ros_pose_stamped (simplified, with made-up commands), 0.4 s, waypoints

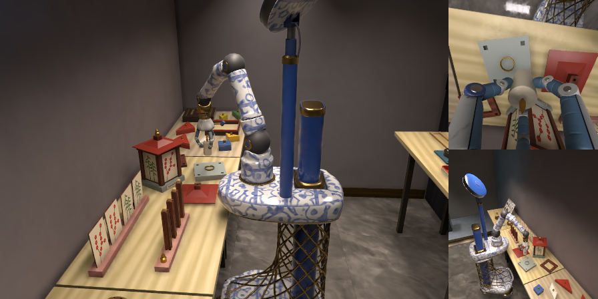R 331 -304 194, -2 0 -100, 39 92 -1, 37, tips 0 -28 146, 24 13 146, -22 13 145. Base. Camera 6 1474 920, 12 -91 -39, -99 -12 -3
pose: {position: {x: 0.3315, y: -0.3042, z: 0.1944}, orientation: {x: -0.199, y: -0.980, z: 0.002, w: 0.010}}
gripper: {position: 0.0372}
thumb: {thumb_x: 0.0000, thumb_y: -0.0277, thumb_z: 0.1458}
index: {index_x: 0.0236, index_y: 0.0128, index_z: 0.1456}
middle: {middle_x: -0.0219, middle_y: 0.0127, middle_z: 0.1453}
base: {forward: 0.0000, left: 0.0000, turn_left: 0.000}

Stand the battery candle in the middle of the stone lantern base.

pose: {position: {x: 0.3381, y: -0.3532, z: 0.1359}, orientation: {x: -0.199, y: -0.980, z: 0.007, w: 0.008}}
gripper: {position: 0.0223}
thumb: {thumb_x: 0.0000, thumb_y: -0.0116, thumb_z: 0.1388}
index: {index_x: 0.0052, index_y: 0.0004, index_z: 0.1366}
middle: {middle_x: -0.0056, middle_y: 0.0027, middle_z: 0.1373}
base: {forward: 0.0000, left: -0.0001, turn_left: 0.000}
